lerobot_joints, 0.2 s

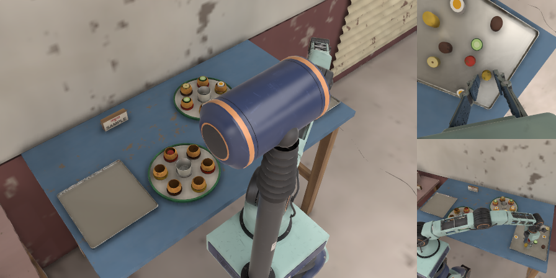R joints 65 68 15 47 -15 66 -5, 374 -583 46, 0 0 -100, -75 -66 0, 40. Torso joints 380. Base. Camera -346 497 1217, 52 -41 -75, -63 -78 -1
{"j1.pos": 65.2, "j2.pos": 68.0, "j3.pos": 14.5, "j4.pos": 47.3, "j5.pos": -14.6, "j6.pos": 66.3, "j7.pos": -5.0, "grip.pos": 29, "t1.pos": 379.6, "forward.pos": 0.0, "left.pos": 0.0, "turn_left.pos": 0.0}

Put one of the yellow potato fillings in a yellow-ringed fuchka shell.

{"j1.pos": 65.2, "j2.pos": 68.6, "j3.pos": 14.4, "j4.pos": 47.2, "j5.pos": -14.6, "j6.pos": 65.7, "j7.pos": -5.0, "grip.pos": 29, "t1.pos": 379.6, "forward.pos": 0.0, "left.pos": -0.1, "turn_left.pos": 0.0}
